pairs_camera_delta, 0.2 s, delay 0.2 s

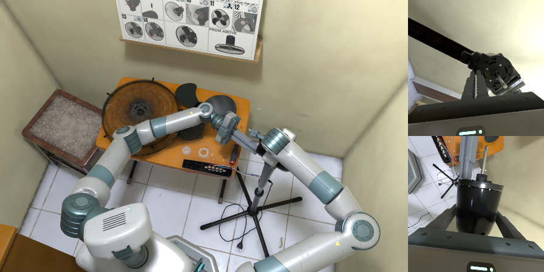R 290 65 1377, 28 18 94, 60 -80 -2, 106. L 200 53 1443, 74 57 -35, 35 -77 -54, 5. Base. Camera 2259, -3 -44 -90

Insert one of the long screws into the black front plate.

R: position x=+0 y=-1 z=+0 rotation rx=+0.1 ry=+0.0 rz=+0.2 grip=-10 | L: position x=+2 y=+2 z=-1 rotation rx=+0.0 ry=+0.1 rz=-0.1 grip=-5 | base forward=+0 left=+0 turn_left=+0.0
